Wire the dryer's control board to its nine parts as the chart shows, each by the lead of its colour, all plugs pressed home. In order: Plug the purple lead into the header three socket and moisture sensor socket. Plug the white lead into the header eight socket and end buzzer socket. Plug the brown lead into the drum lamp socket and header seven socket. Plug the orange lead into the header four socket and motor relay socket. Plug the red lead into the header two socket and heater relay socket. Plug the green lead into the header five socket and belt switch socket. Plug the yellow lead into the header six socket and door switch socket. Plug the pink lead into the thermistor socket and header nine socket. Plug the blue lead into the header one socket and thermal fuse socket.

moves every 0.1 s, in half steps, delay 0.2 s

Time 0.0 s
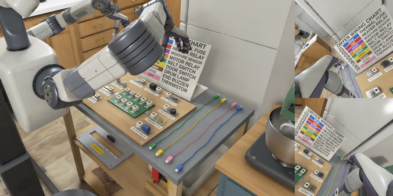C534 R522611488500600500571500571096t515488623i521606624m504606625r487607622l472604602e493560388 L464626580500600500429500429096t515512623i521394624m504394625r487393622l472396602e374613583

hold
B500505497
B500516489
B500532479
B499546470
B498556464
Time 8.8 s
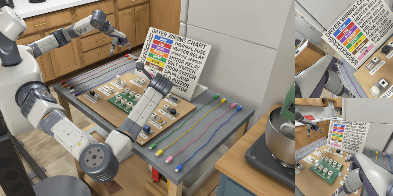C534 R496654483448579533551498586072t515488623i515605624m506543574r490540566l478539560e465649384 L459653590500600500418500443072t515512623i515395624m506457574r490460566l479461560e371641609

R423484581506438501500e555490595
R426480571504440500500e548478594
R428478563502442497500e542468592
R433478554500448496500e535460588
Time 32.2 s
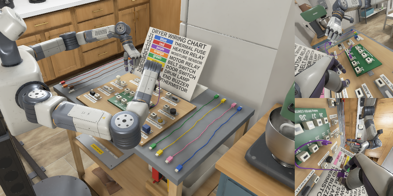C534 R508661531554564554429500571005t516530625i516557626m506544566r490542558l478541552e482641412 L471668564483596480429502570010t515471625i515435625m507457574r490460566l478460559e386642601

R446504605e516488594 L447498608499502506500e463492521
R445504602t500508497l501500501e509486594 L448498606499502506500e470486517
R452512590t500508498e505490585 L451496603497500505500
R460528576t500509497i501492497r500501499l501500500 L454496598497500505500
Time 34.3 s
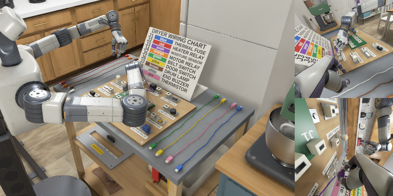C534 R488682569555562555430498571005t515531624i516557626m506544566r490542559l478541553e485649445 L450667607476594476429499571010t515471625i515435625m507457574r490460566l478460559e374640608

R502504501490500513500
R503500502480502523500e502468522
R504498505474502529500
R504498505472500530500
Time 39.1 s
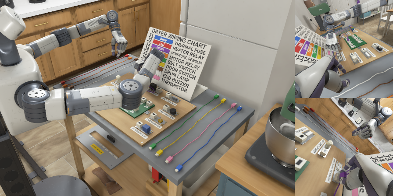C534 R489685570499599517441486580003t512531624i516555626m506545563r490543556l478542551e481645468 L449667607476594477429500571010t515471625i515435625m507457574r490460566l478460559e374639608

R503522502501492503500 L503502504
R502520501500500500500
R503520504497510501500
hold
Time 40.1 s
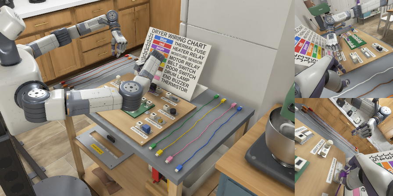C534 R489686570498598518443485581003t512531624i517555626m506545563r490543556l478542551e481647467 L449667607476594477429499571010t515471625i515435625m507457574r490460566l478460559e374639608

R498504503493490484500t504503499i500503498m500500506r499499505l500499504
R498500503494490485500t503498500i498509499m500500506r500498505l500498505e499480511
R497498501497492489500t502497500i498510499m500500508r500499504l500499504
Ri497509500m500500506l500500502
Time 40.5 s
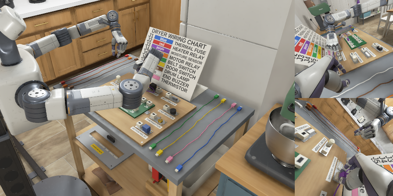C534 R489686570505599515439491579005t514531624i518557625m506544567r490542560l478540554e481645468 L449667607476594476429499571010t515471625i515435625m507457574r490460566l478460559e374639608

Rt501499500i499503500m500500506r500500502l500500502
Rm499500506r500500502
Rt500501500i500498500r500500502l501500502
Rr500500502
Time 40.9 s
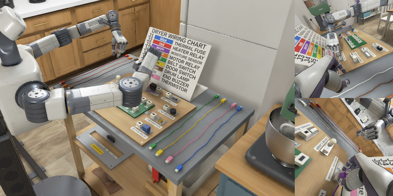C534 R489685570508599514436494577012t515528624i515566625m507544575r490541563l478540557e481643469 L449667607476594476429499570010t515471625i515435625m507457574r490460566l478460559e374639608

hold
Rm500501500r500499501l500499501
R499492502r500499501 L499500502501500498500
R498480499m500501499 L500498504504500497500
R495454497499500502500 L500494509507500492500
R493430496m500500498 L499490513511500488500
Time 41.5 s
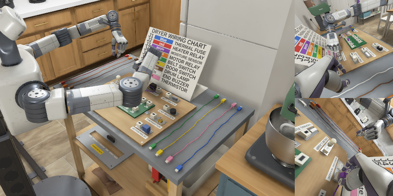C534 R489685570508599514436494577010t515529624i515565625m506543577r490540566l478539559e481643469 L450667607476594477429500571010t515471625i515435625m507457574r490460566l478460559e374639608

R486410504495498504500e494446519 L502492517516500484500
R479402513491498509500m500500498 L505496519521500479500
R465410517486496513500 L511502522522502478500
R453428515481496517500 L514510524523502476500
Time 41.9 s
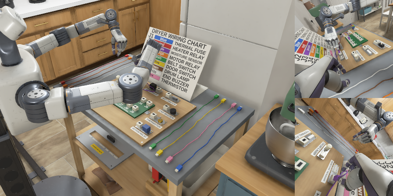C534 R487673569507599513436494577010t515529624i515565625m506544575r490540566l478539560e481637469 L450666610483597483429499570010t515471625i515435625m507457574r490460566l478460559e370639610

R432454503480496519500 L519514520523500476500
R417478488479496518500 L521516521524500477500
R402496475480496519500e504498493 L520516518524500477500
R396506469479496521500e508502486 L522516519525500475500e471512511
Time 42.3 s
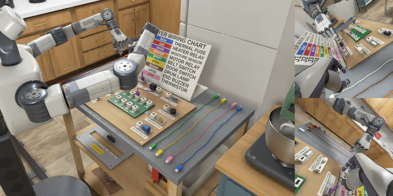C534 R478658572496600502435496576010t515529624i515564625m506544574r490540566l478539560e476628478 L453667615498600498430500571010t515471625i515435625m507457574r490460566l478460559e365640612

R392510467479496521500 L519518520524500474500e467512509
R391512466479496521500 L520518522524500474500e470508508
R393512466479496521500 L519520520523502476500e474514506
R393514466479496521500 L521518521523502476500e475518504
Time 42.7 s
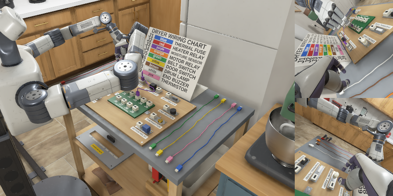C534 R458658566484598489433498574010t515529624i515564625m506544574r490540566l478539560e477628476 L458670619514598515429499571010t515471625i515435625m507457574r490460566l478460559e360642613

R392512467479496521500 L521520521524500474500
R391512466479496521500 L520518522524500474500
R391512466478496520500e496518511 L521520521525500475500
R392512467479496521500e495520513 L521518521524500477500
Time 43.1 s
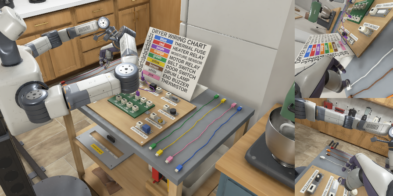C534 R436660559472593475431499573010t515529624i515564625m506544574r490540566l478539560e478631476 L462674624529591529430500571010t515471625i515435625m507457574r490460566l478460559e356645614

R396516469480496519500e493524517 L522520519524500477500
R400522474482496520500e492530518 L521520521523500476500
R417536485485498515500e488530521 L521522521523502476500e488518500
R433552497490498510500e487534523 L523524524522500478500e495528497
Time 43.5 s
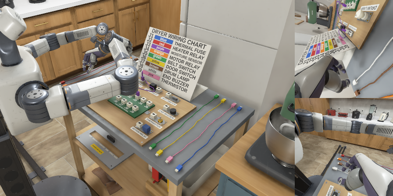C534 R415663552461584462429500571010t515529624i515564625m506544574r490540566l478539560e477635478 L467677629543579543430499571010t515471625i515435625m507457574r490460566l478460559e352649614

R448568510 L526526528518500480500e503528495
R458578518 L530536528513500484500
R465580522 L531536531510500490500
R468574521 L528536527
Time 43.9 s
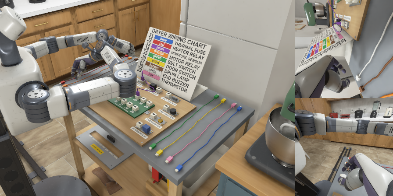C534 R400672550456578455428500570010t515529624i515564625m506544574r490540566l478539560e474642483 L472681633554565553430500571010t515471625i515435625m507457574r490460566l478460559e351654614

R474558518 L521528523
R482540511 L516518516501500498500
R492522507 L509508508
hold
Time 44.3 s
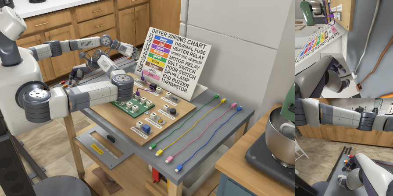C534 R394686554456577454428500570010t515529624i515564625m506544574r490540566l478539560e470650487 L477687639557560556430500571010t515471625i515435625m507457574r490460566l478460559e356658612

hold
hold
R503504499500502500500 L499506502
R503510499e502500497 L499514502499500502500
R503520499499504502500e503504495 L499522502
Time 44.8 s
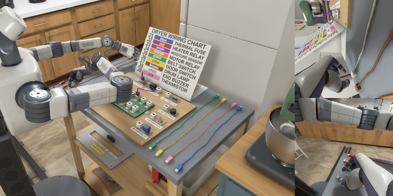C534 R393689555456578455428500570010t515529624i515564625m506544574r490540566l478539560e469652488 L479688640557560556430500571010t515471625i515435625m507457574r490460566l478460559e357659611

R501522498 L500524500
R501524498 L500524500499500502500
R500518500 L500518500
R500514500 L500514500
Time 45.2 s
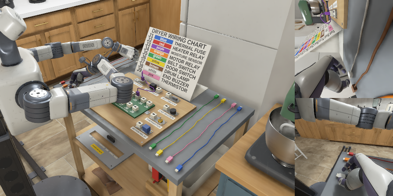C534 R393692555455577455430500571010t515529624i515564625m506544574r490540566l478539560e470653487 L478692640557561556430500571010t515471625i515435625m507457574r490460566l478460559e357661611

R500508500 L498510499
R500504500
hold
hold
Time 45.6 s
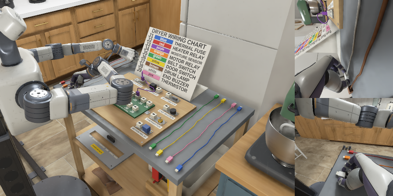C534 R393694554454577455430500571010t515529624i515564625m506544574r490540566l478539560e469654487 L478695640556561556430499571010t515471625i515435625m507457574r490460566l478460559e358662610

Rt499505500i500497500 Lt500495500i500504500
hold
R500500500500502500500i500497501 Lt500495500i500504500
Rt499505500i500496501 Lt500495500i500504500
Rt500501500i501495500 Lt500497499i500503499
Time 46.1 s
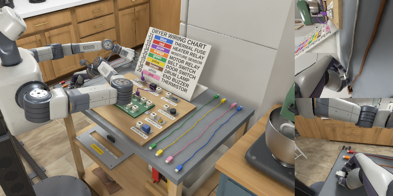C534 R393695554455577455430500571006t516532625i515562625m506544574r490540566l478539560e469654487 L478695640556561556430499571006t515468625i516438625m507457574r490460566l478460559e357662610

Rt500503499i501496499 Lt500492497i501507497m500500498r500500498l501500499
Rt500508497i501492497m500500498r500500498l501501498 Lt501488496i502512496m500500497r500500497l501500497
Rt500511497i501491497m500500497r500500497 Lt501487496m500500497
Rt500507498i501495498m500500497l501501497 Lm500500497r500500497
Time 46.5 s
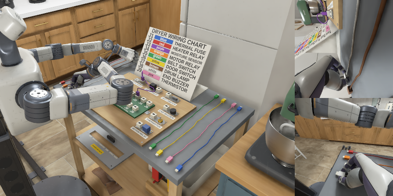C534 R393694555454577456430500572005t515532625i516560626m506544574r490540566l478539560e470654487 L478695640556561556430499571004t515467625i515439625m507457574r490460565l479460559e357662610

Rm500500497r500500497 Lm500500497r500500497l500500498
Rm500500497r500500497l500500498 Lm500500497l500500498
Rm500500497l500500498 Lm500500497r500500497l500499498
hold
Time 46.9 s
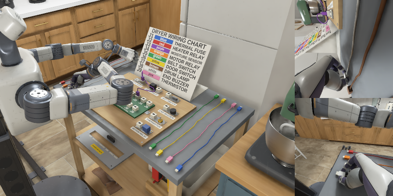C534 R393695554454577456430500572004t515534624i516560626m506544571r490540563l479540557e470654487 L478695640556561556430499571003t515466624i516440625m507456570r490460562l479460556e357662610

Rm500500497r500501498l500501498 Lm500500497r500499497l500499498
hold
Lm500500497l500499498
R499492502 L500494500m500499498r499499499
R501480503 L498484499
R508458502501500498500 L494466494497500501500
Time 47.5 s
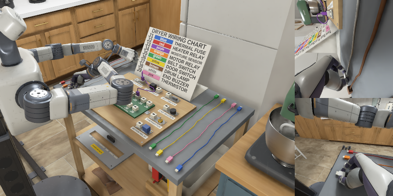C534 R393695555454577456430500572004t515534624i516561625m506544566r490541559l478541554e470654487 L478695640556561556430499571003t515466624i516440625m507456565r491459557l478459552e357662610

R517434498503500495500 L489448487496500503500m500499499r500498499l500500499
R532416488508500491500e523440479 L480432475494500506500
R544408474515500485500e531424465 L468424459489500512500
R557406463520500481500t501505498r500501499e537420445 L458424444483500518500e472446517
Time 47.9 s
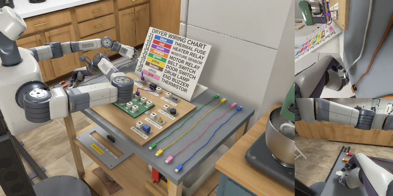C534 R395687555455578456430500572004t515534624i516561626m506544566r490541559l478541554e471650487 L477690639556562555430500571003t515466624i516440625m507455563r490458557l478458551e356660611

R561408456522498478500t501507498i500493498m500500499e535424437 L450426433478500522500
R565414454523498476500t502508498i501492498m500500498r500501498l500500499e531432428 L446432429475500525500e476452510
R570422452523500476500t501510497i501490497l500501498e527438423 L443432427474500527500e483462506
R577438452523500476500t501511497m500500498r500501498e525454418 L443438427473500528500e492470507
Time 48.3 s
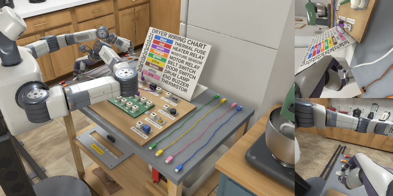C534 R405670549465587466430500572004t516534624i516561625m506544566r490542559l478541554e477636477 L470675629549572549430500571004t515466624i516440625m507454563r490457556l478458551e351650614

R588454453523500476500t501512496i502488496e524466412 L447430427474500527500e496458507
R596478451523498476500e521484409 L457442421474500527500e507462504
R603494450523498476500t501512496m500501499l500500499e519498401 L472454415474500527500
R610500451524498474500i502487496 L494474405473500528500
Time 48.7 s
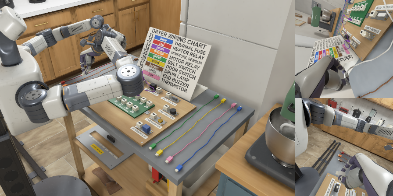C534 R420657540480596481430500572003t516534624i516560625m506544564r490543557l478542552e483626461 L458663615535587535430500571004t515466624i516440625m507454563r490457556l478458551e348642616

R611504452525500475500r499501499 L514490398473500528500
R610504451524500474500 L527502391474500527500
R611504450524500474500t501510497i501489496e497516402 L531506391472500526500
R608504450524500474500t501511497i501488496e492518404 L531508391474500527500e574494477
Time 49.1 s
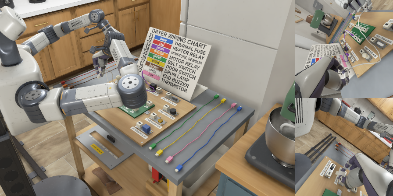C534 R442657532497600497430499571003t516534624i516560626m506545563r490543556l478542551e486627442 L455657596519596519430500571004t515466624i516440625m507454563r490457556l478458551e355638615

R610506451524500474500t501510497i501489496e486516405 L532510390474500527500e576494474
R607506452523500476500t501506498i501493498 L534508391475500525500e575498469
R610504451524500474500t501505499i501495499m500499501r500499501l501500501 L534510391475500525500e573504463
R610506451525500475500m500499502r500499502l501499502 L534510391474500527500e575508460
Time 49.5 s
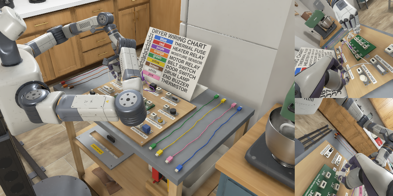C534 R464658522514598514430500571004t516534624i516560625m506545563r489543556l478542551e484630423 L460659574501600502430500571004t515466624i516440625m507454563r490457556l478458551e369637610

R611506450525500475500 L534512391474500527500e574510454
R610506451524500474500t500506499i501494498m500500502 L533510392475498525500
R610506451524500474500 L533512392475498525500t503488496i502512496
R609508453524500474500 L531512391475500525500
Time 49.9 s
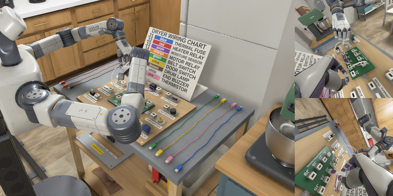C534 R486658514529591530430499571004t516534624i516561626m506544564r490542558l478541552e480635407 L466660552484597484430500571004t515466624i516440625m507454563r490457556l478458551e384638602

R610508451525500475500 L534512391475500525500
R606508454524500474500 L530516398476500523500e557520440
R601506455523500476500 L527526407478498520500e546524446
R581504465518500480500 L518540430482498515500t500489496
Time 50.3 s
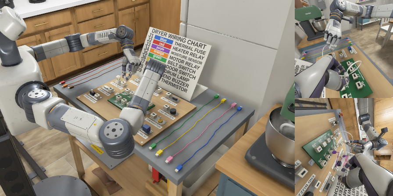C534 R508659505544579544430500571004t516534625i516561626m506545566r490542558l478541553e475639397 L471662530468589469430499571003t516465624i516440625m507454563r490457556l478458551e398642591

R558504475512500486500 L514558455490498510500
R533502486507500492500 L507564479494500506500
R515500494 L502560492
R503500499501500498500 L499544497
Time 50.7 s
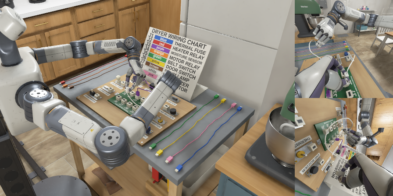C534 R524660498553566553429500571004t516534625i516561626m506545566r490542558l478541553e472642392 L475669515458581458429500570004t516466624i516440625m507454563r490457556l478458551e405647582

L500528500
R500500500 L499516502
hold
hold
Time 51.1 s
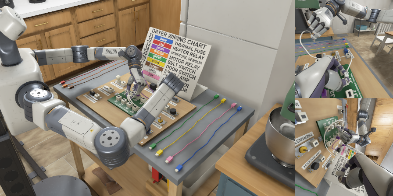C534 R526660497554565554429500571004t516534625i516561626m506545566r490542558l478541553e472642392 L476679514457580457429500571004t516466624i516440625m507454563r490457556l478458551e405653580

hold
hold
hold
hold
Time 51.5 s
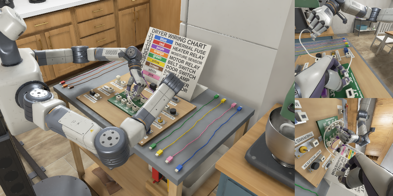C534 R527660497554565554430500571004t516534625i516561626m506545566r490542558l478541553e472642392 L476680514457580458429500571004t516466624i516440625m507454563r490457556l478458551e405653580

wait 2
L500504500497498501500
L500508500495496502500
L500512500495496502500
L500510500
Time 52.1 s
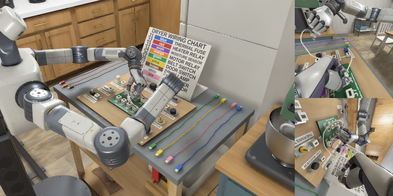C534 R526660497554565554430500571004t516534625i516561626m506545566r490542558l478541553e472642392 L476680514457579457429500570004t516466624i516440625m507454563r490457556l478458551e404654580

L500508500498500499500
L500506500499500497500
L500504500506500490500e493490512
L498502499515500481500
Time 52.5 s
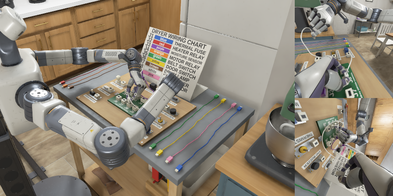C534 R526660497554565554430500571004t516534625i516561626m506545566r490542558l478541553e472642392 L475682514458578455428502570004t516466624i516440625m507454563r490457556l478458551e404656581

L497500498523500476500
L495500497524498474500
L495498497524498474500
L495498497523500476500
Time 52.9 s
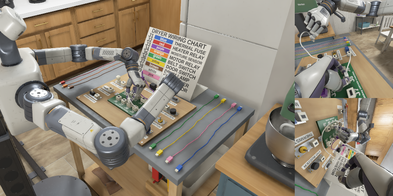C534 R526660497554565554430500571004t516534625i516561626m506545566r490542558l478541553e472642392 L475682514468587463428503570004t516466624i516440625m507454563r490457556l478458551e402653584

L497498496524500477500
L497500496522500478500
L498500499515500485500
L499500502507500492500
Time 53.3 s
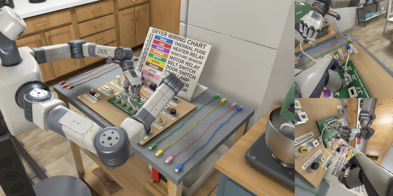C534 R526660497554565554430500571004t516534625i516561626m506545566r490542558l478541553e472642392 L475682513483596478429504570004t516466624i516440625m507454563r490457556l478458551e400648587

hold
hold
hold
hold
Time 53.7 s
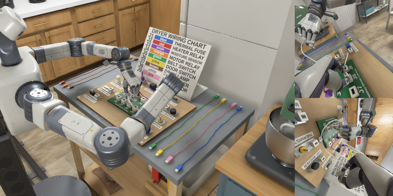C534 R526660497554565554430500571004t516534625i516561626m506545566r490542558l478541553e472642392 L475682514489598482429504570004t516466624i516440625m507454563r490457556l478458551e399646588

hold
L500502500t500486495i502514495
L500504500t501483494i503517494
L501506498499502497500
L501508498
